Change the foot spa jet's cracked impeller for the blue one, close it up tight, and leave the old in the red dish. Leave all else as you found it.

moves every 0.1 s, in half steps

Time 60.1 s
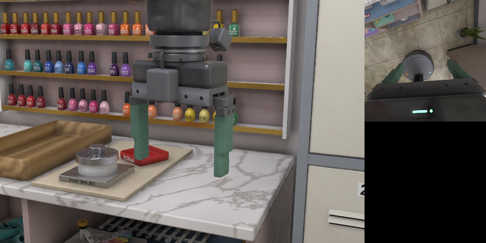C513 R499545382500600500583500445110e431439342

R498498499
B503502500
B511506500
B523511500
R500502504 B534517500
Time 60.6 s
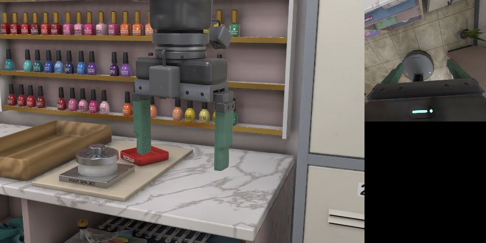C513 R500545389500600500583500445110e431439347

B543521500
B549525500
B554527500
B556528500
B556528500
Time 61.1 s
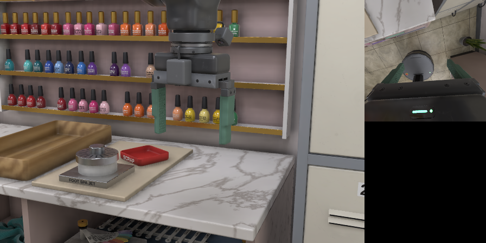C513 R504545422500600500583500445110e435439377

B553527501
B549524501
B542521500
B533516500
B522511500
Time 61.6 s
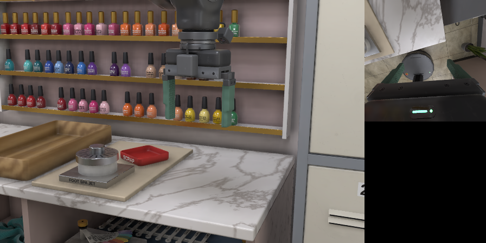C513 R507545448500600500583500445110e438439405

B511506500
hold
hold
hold
hold
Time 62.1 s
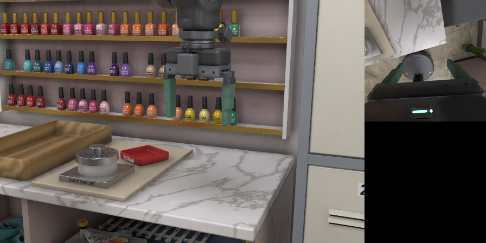C513 R507545449500600500583500445110e439439408

hold
hold
R495498502500504500495
R476498519500528500500
R453500538500554500487
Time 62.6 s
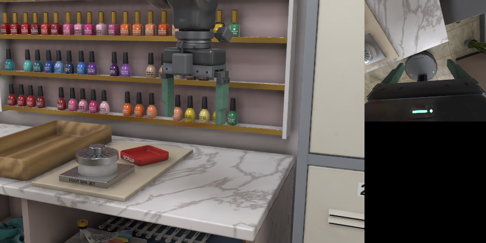C513 R504545452500600500574500433102e438439408

R437500556500574500500
R427498565500588500492
R422498566500594500500
R422498566500594500492
R422498566502594501500
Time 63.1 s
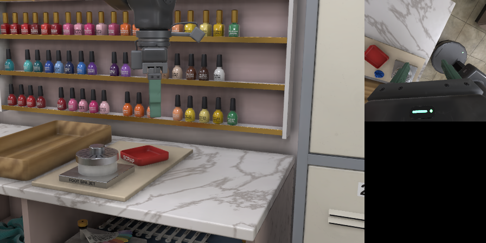C513 R486545468500600499509499400081e431439412

R424500567502596501492
R424502567502596501500
R424504567500594500492
R424510565500594500500
R426522562502594501494
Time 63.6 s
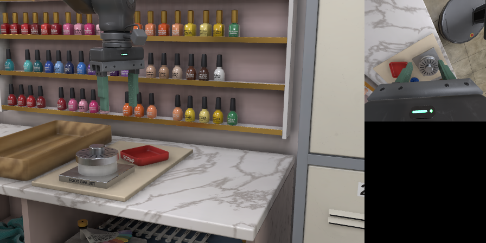C513 R463547489500600499422500437059e425440419

R434538557502588501500
R443548548502576501497
R459550537503558499500
R474544522500540500500
R486526508500520500500
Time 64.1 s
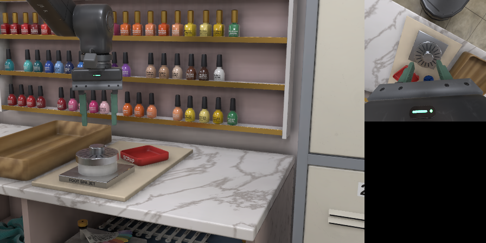C513 R451559499500600499401500489056e423445431

R495508502502506501500
hold
hold
hold
hold
R500496496
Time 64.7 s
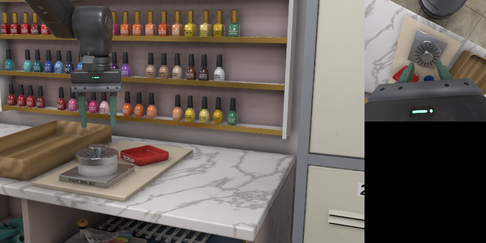C513 R451560500500600500401500490056e423445432

hold
hold
hold
R497520498
R494542499
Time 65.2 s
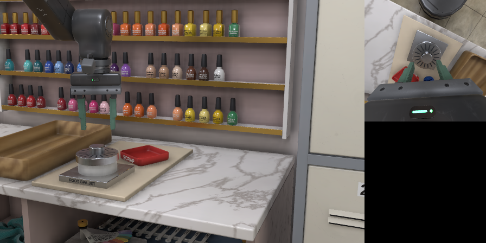C513 R451563499500600500401500490056e423445432

R491550500
R493548501
R497544498
R499536497
R499518497
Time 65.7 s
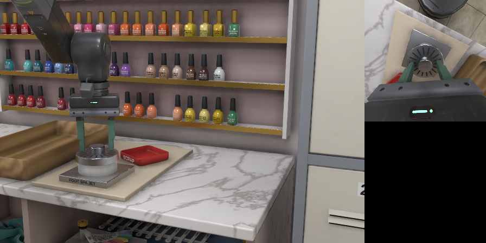C513 R449574500500600500401500489056e423449440

hold
hold
R501498498500500500460
R501498498500500500460
R501498498500500500460
hold
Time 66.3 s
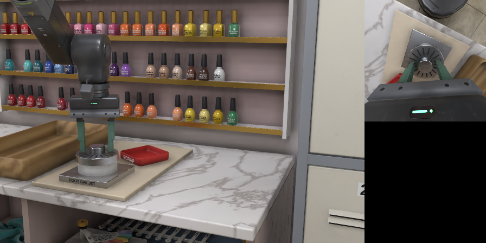C513 R449575500500600500401500489044e423450441

R499498497500500500460
R499498497500500500490
R499498497500500500490
R499498497500500500490
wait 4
R499498497500456500500
R499498497500410500500
R499498497500390500500
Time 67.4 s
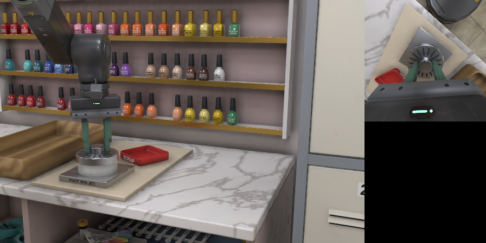C513 R450574500500600500409500458036e423450440

R499498497500390500500
R499498497500392500500
R499498497500392500500
R499498497500392500500
R499498497500392500500
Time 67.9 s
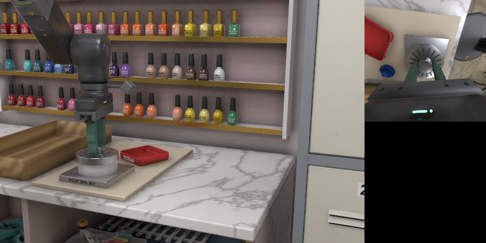C513 R450574500500600500489500401036e423449440

R499498497500392500500
R499498497500392500500
R499498497500392500500
R499498497500392500500
R499498497500392500500
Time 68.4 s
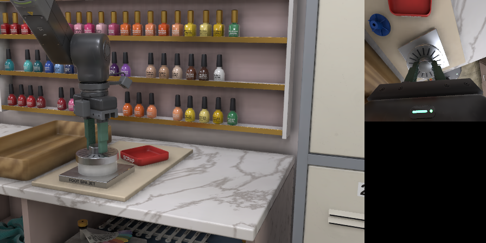C513 R450574500500600500580500439036e423449440

R499498497500392500500
R499498497500392500500
R499498497500392500500
R499498497500392500500
R499498497500392500500
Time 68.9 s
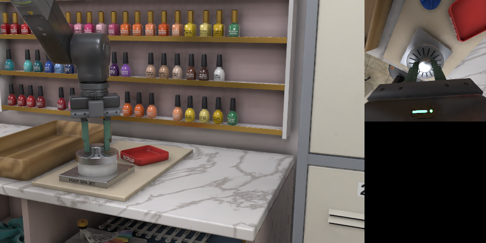C513 R449574500500600500593500537036e423449440

R499498497500392500500
R499498497500392500500
R499498497500392500500
R499498497500392500500
R499498497500392500500
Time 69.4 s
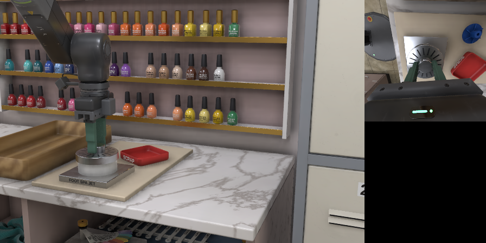C513 R449574500500600500517500599036e423449440

R499498497500392500500
R501498498500392500500
R501498498500392500500
R501498498500392500500
R499498497501400498515
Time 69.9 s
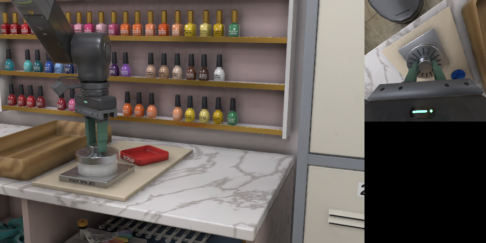C513 R449574500500600500425500566036e423449440

R499498497501438498500
R499498497500478500500
hold
R501500498500508500500
R501500498500546500500
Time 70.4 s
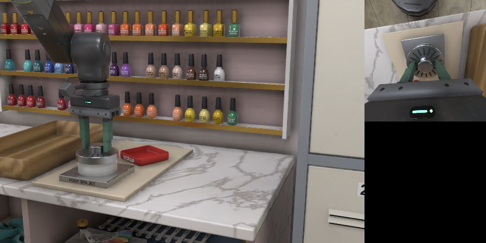C513 R449574500500600500410500544051e423449440

R501498498500586500500
R499498497500604500500
R498498499500606500500
R498498499500606500500
R501498498500608500500
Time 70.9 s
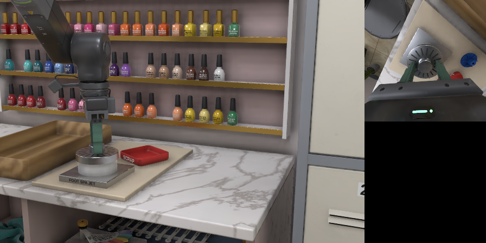C513 R449574500500600500481500598051e423449440

R501498498500608500500
R501498498500606500500
R499500497500606500500
R499500497500608500500
R499498497500608500500
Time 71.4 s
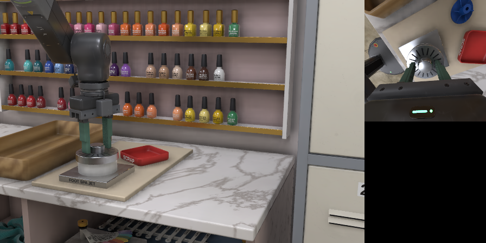C513 R449574500500600500574500568051e423449440

R499498497500606500500
R499498497500606500500
R501498498500608500500
R501498498500608500500
R501500498500606500500
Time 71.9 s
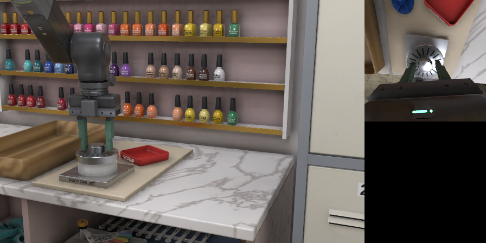C513 R449574500500600500598500483051e423449440

R499500497500606500500
R499498497500608500500
R499498497502608501500
R501498498502598501500
R501498498500560500500
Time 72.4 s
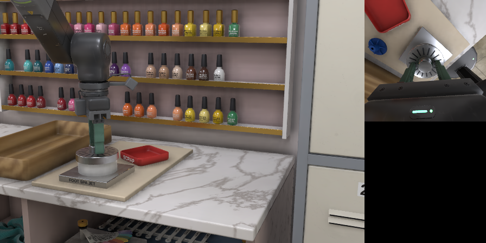C513 R449574500500600500530500405051e423449440

R499498497500522500500
hold
R499498497500500500460
R500500500500500500460
R500500500500500500460
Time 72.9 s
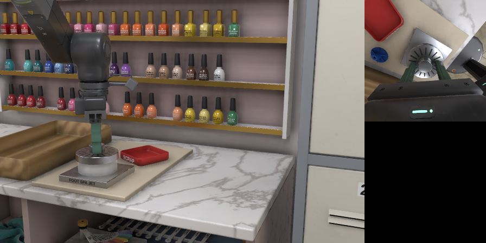C513 R449574500500600500520500402042e423449440

R501498498500498500460
R501498498500498500490
R501498498500500500490
R501498498500500500490
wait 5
R499498497500456500500
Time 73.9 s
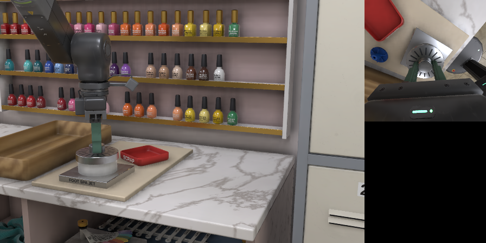C513 R449574500500600500525500403036e423449440

R499496497500410500500
R501496498500394500500
R501496498500394500500
R501496498500394500500
R501496498502392501500
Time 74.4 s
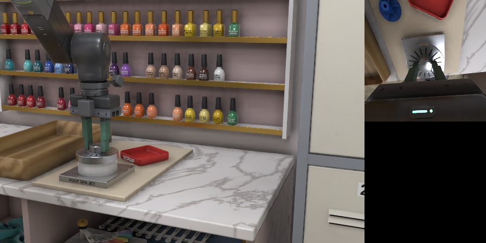C513 R449574500500600500595500469036e423449440

R499496497502392501500
R499496497500392500500
R499494497500394500500
R499494497500394500500
R499494497500392500500
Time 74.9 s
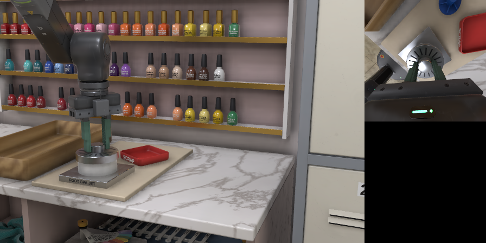C513 R450574500500600500583500556036e423449440

R499494497500392500500
R499494497500394500500
R499494497500394500500
R499494497500392500500
R499494497500392500500
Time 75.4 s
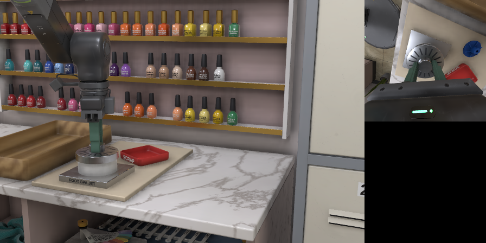C513 R450574500500600500485500599036e423449440

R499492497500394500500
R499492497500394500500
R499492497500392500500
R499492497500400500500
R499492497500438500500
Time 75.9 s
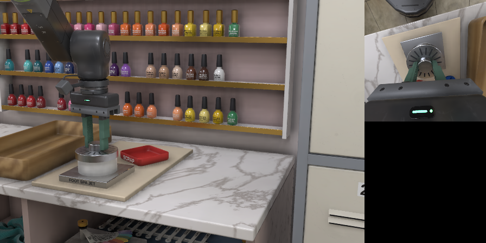C513 R449573500500600500411500546036e423449439

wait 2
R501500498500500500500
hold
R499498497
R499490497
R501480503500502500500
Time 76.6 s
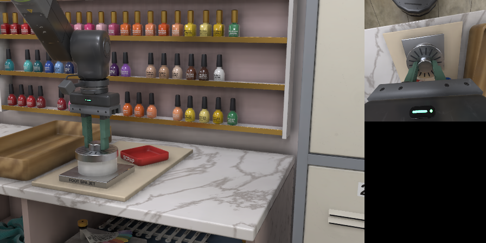C513 R449572500500600500409500542036e423448439

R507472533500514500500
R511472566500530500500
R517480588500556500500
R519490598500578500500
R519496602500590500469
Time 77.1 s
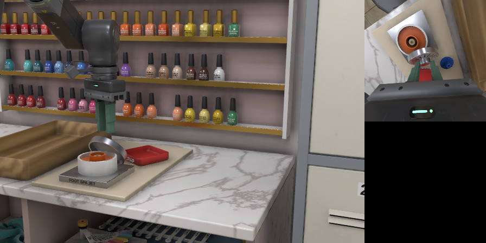C513 R453567518500600500434500575026e425454448

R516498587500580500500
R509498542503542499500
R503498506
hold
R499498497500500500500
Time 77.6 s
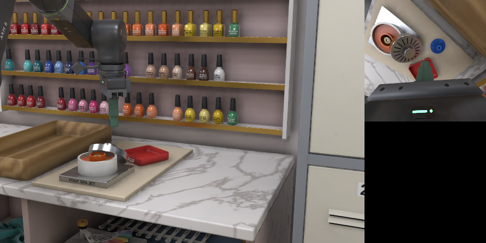C513 R455567530500600500464500593000e426460455

hold
hold
R503508486482518495540
R506516476464538491540
R506520473456546493540
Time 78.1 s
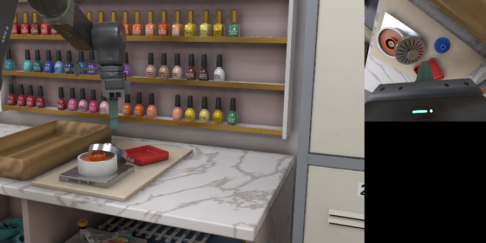C513 R456568527502599486478514597000e426464460

R502518471454548497540
R500518470453548501540
R499518469454546504526
R497520469457542508500
R493522471463536509500
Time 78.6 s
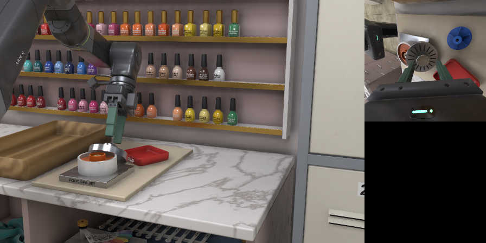C513 R455574520486584448518554582056e432482474

R493526471477522508500
R491526475494508503460
R494516483500502500460
R497504494502500501460
hold
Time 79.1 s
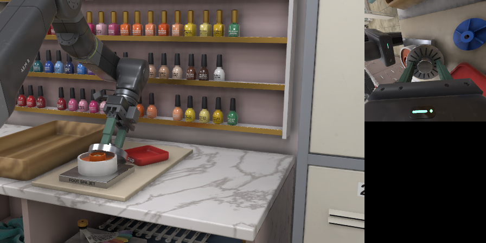C513 R454579515478578442524562574056e434486476

hold
R501500498500500500462
hold
hold
R505488507509500496500
R508476518518500492500
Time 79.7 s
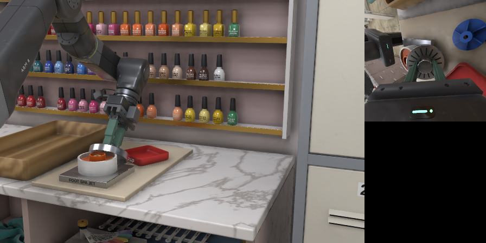C513 R454579516478580444525560576036e434485476

R507472520529500489500
R505478519538500485500
R505476519547500481500
R506476522555500480500
R507476520555500480500
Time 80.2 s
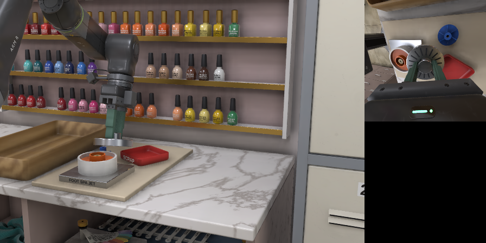C513 R456572522492597478531523592036e430467462

R508478518546500482500
R503484511528498491500
hold
hold
hold
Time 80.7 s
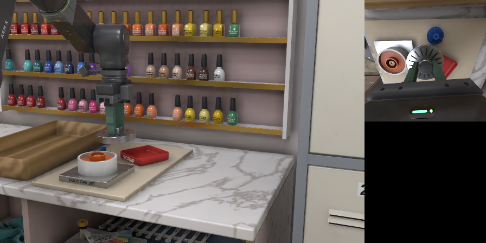C513 R457569525500600500531500595036e427459454

R503498527500508500500
R507496557500514500500
R510498581500518500500
R510498593501520498500
R511500595501522498500
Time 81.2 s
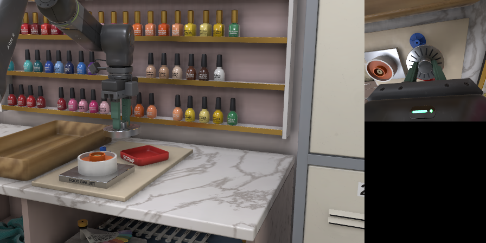C513 R459569542500600500544500590036e428469464

R511508591500520500500
R508534571502516501500
R505558549502512501500
R502562524
R502556505
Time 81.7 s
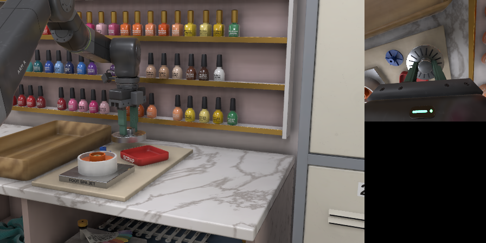C513 R461580559500600499555501583036e430488478

R501536498
R502520497501500498520
hold
R499502497
R499502497
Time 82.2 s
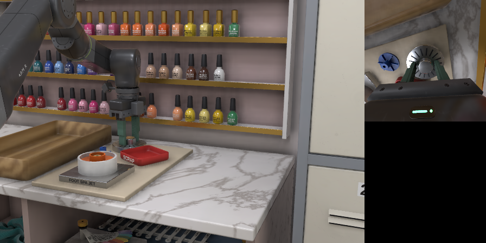C513 R461586559500600500555500583056e431491479

hold
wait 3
R501478498
R499456493502502501500
R494440469502508501500
R490438440500518500500
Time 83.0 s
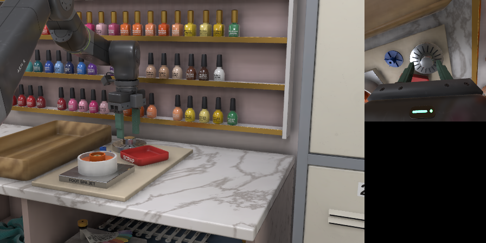C513 R460579557500600500557500582056e430484476

R485452416500538500500
R483474403500558500500
R482490396499570502500
R482498394499576502497
R482500394500578500500
